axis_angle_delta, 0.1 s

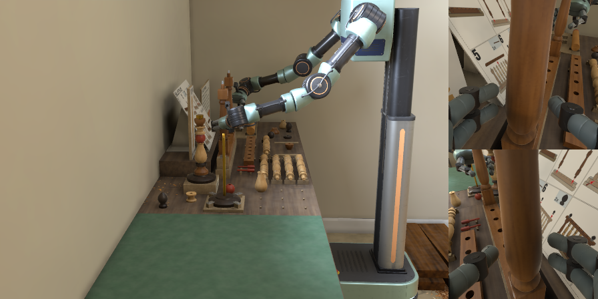R 641 -203 200, 32 88 -36, 94 -34 0, 51, tips 0 -35 145, 12 33 147, -12 34 146. L 637 185 201, 32 -88 -35, -94 -34 1, 51, tips 0 35 145, 12 -34 147, -12 -34 147. Base. Camera 436 2303 681, 9 -96 -26, -100 -9 -1

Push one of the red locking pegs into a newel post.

right position: 0.0 -0.3 0.1; gripper: 5.2; thumb: 0.0 0.0 0.0; index: 0.0 0.0 0.0; middle: 0.0 0.0 0.0
left position: 0.0 0.1 0.1; gripper: 5.2; thumb: 0.0 0.0 0.0; index: 0.0 0.0 0.0; middle: 0.0 0.0 0.0
